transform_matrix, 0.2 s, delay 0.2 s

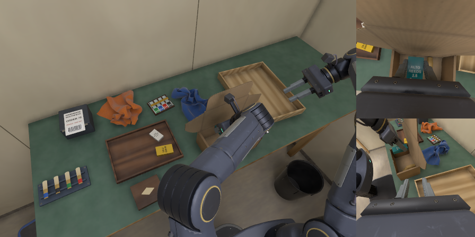R 480 -410 211, 23 73 -64, 95 -30 0, 34. L 501 -140 128, 47 0 -88, 1 -100 1, 41. Base. Camera 205 203 778, 51 -26 -82, -43 -90 1
right matrix: 0.198 0.953 0.230 0.480 0.611 -0.303 0.731 -0.410 0.767 -0.004 -0.642 0.211; gripper: 0.034
left matrix: 0.882 0.009 0.471 0.501 0.011 -1.000 -0.001 -0.140 0.471 0.006 -0.882 0.128; gripper: 0.041
base: 0.000 0.000 0.000

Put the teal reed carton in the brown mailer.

right matrix: 0.198 0.953 0.230 0.481 0.612 -0.303 0.731 -0.410 0.766 -0.004 -0.643 0.211
left matrix: 0.883 0.011 0.469 0.512 0.012 -1.000 0.001 -0.140 0.469 0.005 -0.883 0.065; gripper: 0.038
